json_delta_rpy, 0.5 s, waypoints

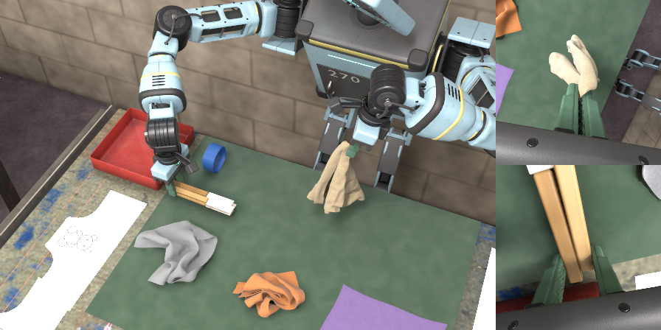R 574 -348 879, -1 3 -100, 100 -1 -1, 31. L 486 93 1137, 3 -25 -97, -98 -18 1, 3. Base. Camera 1405 322 2158, -58 -31 -75, -44 90 -3

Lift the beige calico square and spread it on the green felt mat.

{"right": {"position": {"x": 0.0, "y": -0.1, "z": -7.7}, "rotation": {"roll": 0.1, "pitch": 0.0, "yaw": 0.0}, "grip": 0.00}, "left": {"grip": 0.05}, "base": {"forward": 0.0, "left": -0.1, "turn_left": 0.0}}
